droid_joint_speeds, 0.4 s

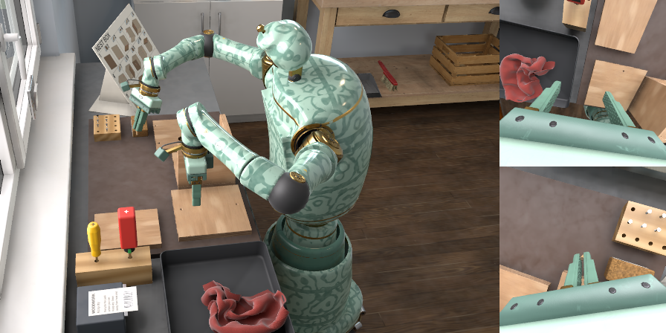R joints 97 56 -82 109 105 -88 48, 568 -240 104, 32 18 -93, 51 -86 1, 6. L joints 136 60 -100 116 155 -124 98, 441 279 236, 0 0 -100, -1 -100 0, 80. Torso joints 218. Base. Camera 585 1482 1215, -19 -78 -59, -98 19 6

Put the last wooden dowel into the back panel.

[-0.13, 0.17, 0.03, 0.79, 0.04, 0.04, -0.34, 1.00, 0.00, 0.00, 0.00, 0.00, 0.00, 0.00, 0.00, 0.28, 0.000, 0.000, 0.000, 0.000]
